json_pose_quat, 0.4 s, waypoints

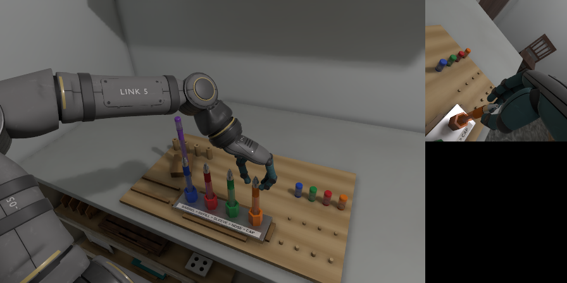R 399 -80 956, 0 0 -100, 5 -100 0, 19, tips 12 24 104, 20 55 106, 5 55 105. Base. Camera 23 -215 1354, 69 42 -59, 46 -89 -9
{"arm": {"position": [0.399, -0.080, 0.956], "rotation": [0.000, 1.000, 0.027, -0.001], "gripper": 0.019, "thumb": [0.012, 0.024, 0.104], "index": [0.020, 0.055, 0.106], "middle": [0.005, 0.055, 0.105]}, "base": [0.000, 0.000, 0.000]}

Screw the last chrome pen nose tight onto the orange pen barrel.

{"arm": {"position": [0.399, -0.080, 0.955], "rotation": [0.000, 0.975, 0.222, 0.000]}}
